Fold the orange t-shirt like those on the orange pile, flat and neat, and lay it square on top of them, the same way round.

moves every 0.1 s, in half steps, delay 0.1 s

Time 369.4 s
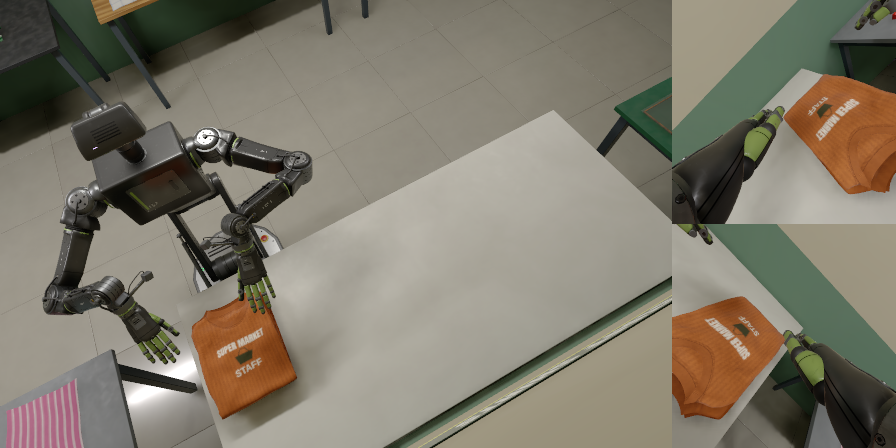C562 R327806321500600500563500422030t555604574i527644596m504654602r483642601l460623585e245795347 L399806357500600500474500597029t555396574i527357597m504347602r482356597l461380589e435776444

hold
L499496503
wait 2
Lt505503502i500502503m500500501
Lt520521513i498509510m500507507r500502503
Lt520550532i496524521m500519516r502510510l502500501
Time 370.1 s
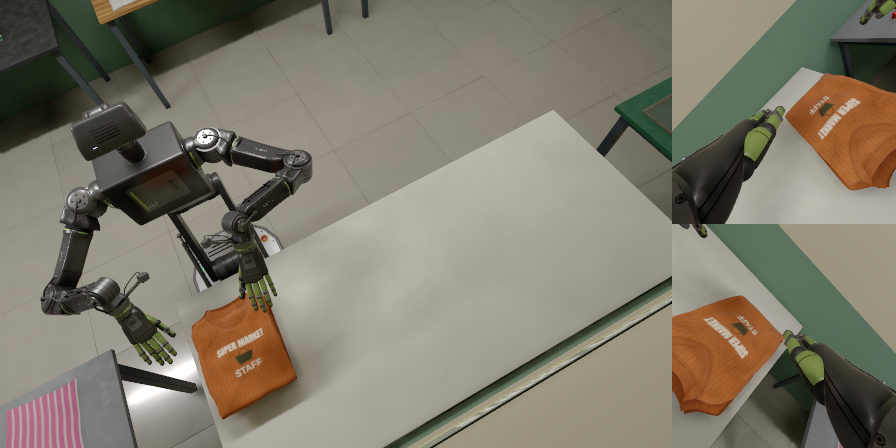C562 R326804320500600501563501422030t555604574i527644596m504654602r483642601l460623585e245793346 L400804358499600501474499597030t556397575i527357597m504347602r482356597l461380589e435775444

Lt496577544i495532523m500535520r503519516l506507507
Lt452590538i496524515m500534515r504525517l508510510
Rr500499500 Lt443569519i498516508m500524508r503525513l508513511
Rr499503496 Lt457538503m500513502r502517507l505509507
Lt482517497r501511504l503506504
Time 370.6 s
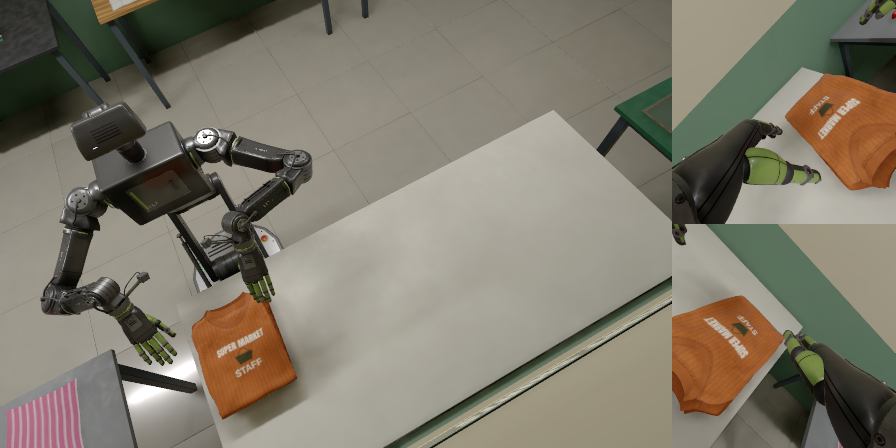C562 R326804321500600501563501422030t555604574i527644596m504654602r483641602l460623585e245793346 L400804358499600501474499597092t535496626i521391623m504387625r486383618l469390598e435775444

Lt493506498
Lt497503499r500502501
Rr500503496
Rr500504495
Rt504498501i500498503m500499500
Rt520479513i498490511m500492507r500503497l500500501
